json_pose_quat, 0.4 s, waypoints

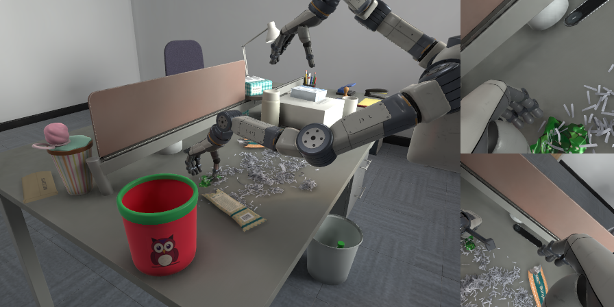R 435 86 374, 0 0 -100, 100 0 0, 96, tips 15 -12 123, 21 106 124, 4 106 125, -13 107 122, -28 104 102. L 633 246 33, -1 -1 -100, -100 -3 1, 47, tips 15 -16 124, 21 -78 125, 4 -78 125, -12 -78 122, -27 -80 110. Camera 79 929 496, 51 -75 -41, -83 -56 0
{"right": {"position": [0.435, 0.086, 0.374], "rotation": [0.000, -0.708, -0.706, 0.000], "gripper": 0.096, "thumb": [0.015, -0.012, 0.123], "index": [0.021, 0.106, 0.124], "middle": [0.004, 0.106, 0.125], "ring": [-0.013, 0.107, 0.122], "little": [-0.028, 0.104, 0.102]}, "left": {"position": [0.633, 0.246, 0.033], "rotation": [0.008, 0.717, -0.697, 0.002], "gripper": 0.047, "thumb": [0.015, -0.016, 0.124], "index": [0.021, -0.078, 0.125], "middle": [0.004, -0.078, 0.125], "ring": [-0.012, -0.078, 0.122], "little": [-0.027, -0.080, 0.110]}}

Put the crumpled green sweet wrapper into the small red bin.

{"left": {"position": [0.634, 0.243, 0.005], "rotation": [0.006, 0.716, -0.698, 0.002], "ring": [-0.012, -0.079, 0.122]}}
